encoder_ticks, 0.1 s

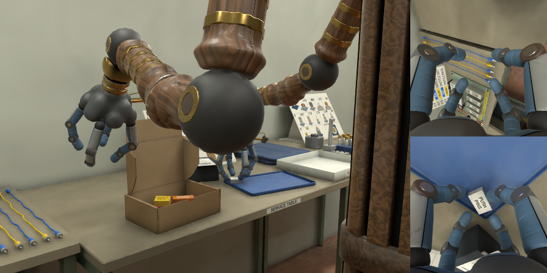R joints 10 26 0 54 0 -80 -82, 707 -356 37, 0 0 -100, 31 95 0, 70, tips 0 -45 179, 32 0 179, 0 44 179, -32 0 179. L joints -55 -20 48 124 7 -81 62, 569 282 241, 50 3 -87, -57 -74 -35, 70, tips 0 45 179, 45 0 179, 0 -44 179, -44 0 178. Torso joints 639. Base. Camera -329 709 442, 74 -65 -17, -66 -75 0
2165,2347,2051,2661,2045,1136,1111,70,0,-45,179,32,0,179,0,44,179,-32,0,179,1421,1817,2592,3460,2125,1131,2756,70,0,45,179,45,0,179,0,-44,179,-44,0,178,639,0,0,2048

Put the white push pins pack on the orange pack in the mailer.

2165,2343,2053,2660,2042,1145,1122,70,0,-44,179,33,0,179,0,45,179,-32,0,178,1421,1817,2591,3461,2125,1131,2756,70,0,45,179,45,0,179,0,-44,179,-45,0,178,639,0,0,2048
